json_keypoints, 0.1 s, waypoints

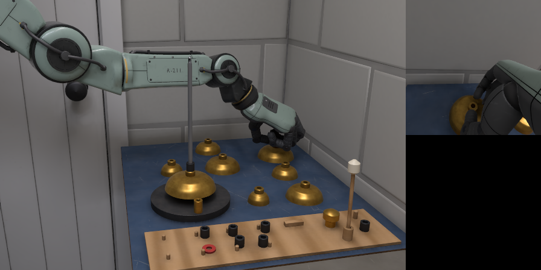R 863 183 32, 21 36 -91, 87 -50 0, 14, tips 23 33 129, 23 79 131, 8 53 90, -13 49 80. Base. Camera 410 -749 400, 26 91 -32, 96 -27 0
{"arm": {"points": [837.3, 139.6, 140.9, 848.0, 191.4, 31.8, 877.4, 174.3, 31.9], "thumb": [22.5, 33.0, 128.9], "index": [23.0, 79.4, 130.8], "middle": [8.3, 52.8, 89.8], "ring": [-13.4, 48.5, 79.7]}, "base": [0.0, 0.0, 0.000]}

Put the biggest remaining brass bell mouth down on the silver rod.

{"arm": {"points": [837.1, 139.6, 128.8, 848.2, 191.3, 19.8, 877.2, 174.4, 19.9], "thumb": [22.7, 32.2, 128.5], "index": [23.6, 78.4, 130.8], "middle": [8.3, 52.0, 89.0], "ring": [-13.4, 48.5, 79.8]}, "base": [0.0, 0.0, 0.001]}
